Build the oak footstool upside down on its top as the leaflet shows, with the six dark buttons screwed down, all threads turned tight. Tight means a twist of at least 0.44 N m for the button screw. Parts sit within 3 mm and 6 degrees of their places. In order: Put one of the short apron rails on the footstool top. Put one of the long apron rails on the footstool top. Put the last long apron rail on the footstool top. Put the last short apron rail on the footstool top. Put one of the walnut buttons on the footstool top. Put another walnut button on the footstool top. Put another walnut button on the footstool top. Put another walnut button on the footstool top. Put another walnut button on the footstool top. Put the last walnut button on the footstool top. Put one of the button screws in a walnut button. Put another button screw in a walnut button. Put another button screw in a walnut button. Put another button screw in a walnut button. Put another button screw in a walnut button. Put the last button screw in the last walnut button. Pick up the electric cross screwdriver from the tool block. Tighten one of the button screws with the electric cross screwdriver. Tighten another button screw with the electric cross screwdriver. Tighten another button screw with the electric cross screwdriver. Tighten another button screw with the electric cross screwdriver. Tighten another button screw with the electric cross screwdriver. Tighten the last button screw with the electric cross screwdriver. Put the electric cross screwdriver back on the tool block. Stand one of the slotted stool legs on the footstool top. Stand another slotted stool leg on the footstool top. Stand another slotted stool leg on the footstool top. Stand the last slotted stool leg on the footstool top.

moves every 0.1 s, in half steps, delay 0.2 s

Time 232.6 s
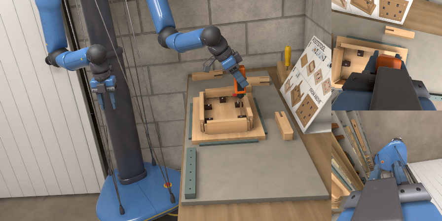C526 R421649575500600500400500508040e366604630 L561638568550586496492500400046e491601638

L502500501500500500500
L500498503500492500500
L500496503500486500500
L500490503500488500500
L499484502501496498500
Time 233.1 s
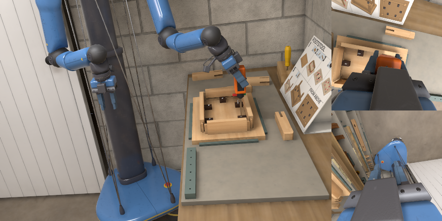C526 R422650574500600500400500508040e366604630 L561638569550587498496500400046e492601637

L497486500
hold
hold
hold
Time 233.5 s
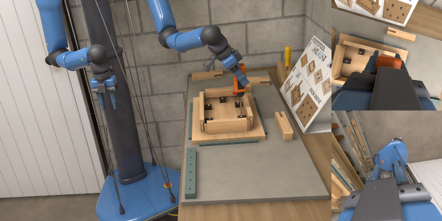C526 R422649574500600500400500508040e366604630 L561636569550586500499501400046e492601637

L500484503
L501468508
L503456535500502500500
L505452566500504500500
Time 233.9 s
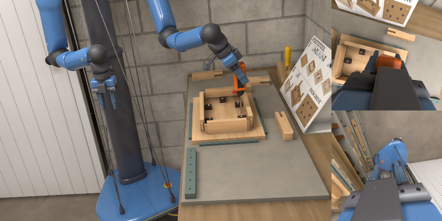C526 R422650574500600500400500508040e366604630 L561633570550586500499500400046e492601637

L505464592500508500500
L509480604500508500500
L508500602500508500500
L507516586500506500500
